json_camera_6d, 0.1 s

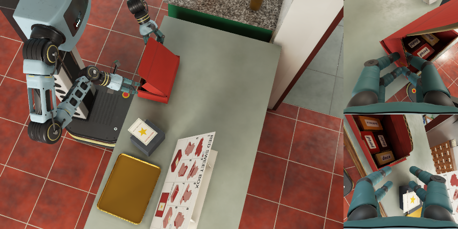R -171 -122 1658, 75 18 64, 58 28 -76, 36, tips 19 -26 131, 19 26 131, -19 26 131, -19 -26 131. L -67 -327 1801, 43 79 43, -81 55 -20, 0, tips 19 8 130, 19 -9 129, -19 -3 128, -19 7 131. Base. Camera 1685, 0 -35 -94
{"right": {"position": [-0.171, -0.122, 1.658], "rotation": [0.314, -0.944, -0.103, 0.583, 0.277, -0.763], "gripper": 0.036, "thumb": [0.019, -0.026, 0.131], "index": [0.019, 0.026, 0.131], "middle": [-0.019, 0.026, 0.131], "ring": [-0.019, -0.026, 0.131]}, "left": {"position": [-0.067, -0.327, 1.801], "rotation": [0.398, 0.260, -0.879, -0.808, 0.553, -0.202], "gripper": 0.000, "thumb": [0.019, 0.008, 0.130], "index": [0.019, -0.009, 0.129], "middle": [-0.019, -0.003, 0.128], "ring": [-0.019, 0.007, 0.131]}, "base": [0.000, 0.000, 0.000]}

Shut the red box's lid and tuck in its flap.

{"right": {"position": [-0.169, -0.127, 1.646], "rotation": [0.284, -0.957, 0.050, 0.525, 0.112, -0.844], "gripper": 0.036, "thumb": [0.019, -0.026, 0.131], "index": [0.019, 0.026, 0.131], "middle": [-0.019, 0.026, 0.131], "ring": [-0.019, -0.026, 0.131]}, "left": {"position": [-0.068, -0.326, 1.803], "rotation": [0.397, 0.270, -0.877, -0.813, 0.547, -0.200], "gripper": 0.000, "thumb": [0.018, -0.006, 0.123], "index": [0.022, 0.013, 0.118], "middle": [-0.019, 0.013, 0.118], "ring": [-0.019, -0.018, 0.116]}, "base": [0.000, 0.000, 0.000]}
